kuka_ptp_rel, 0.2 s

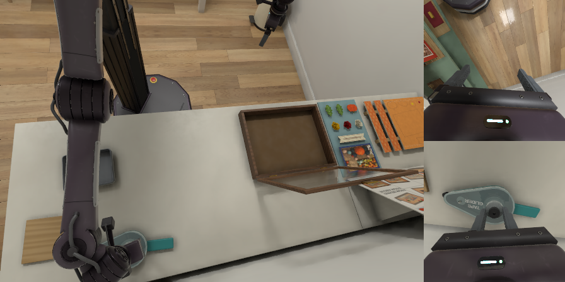R joints 10 39 61 41 -42 -77 23, 281 -724 60, 0 0 -100, 76 65 -1, 37. L joints 6 1 10 84 -5 -90 -5, 481 286 48, 0 0 -100, 0 100 0, 110. Torso joints 871. Base. Camera 365 -578 777, 6 35 -94, 94 31 17

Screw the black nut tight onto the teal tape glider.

R: PTP_REL {A1 -0.80, A2 3.73, A3 -4.28, A4 -4.06, A5 -7.90, A6 4.71, A7 -14.31}
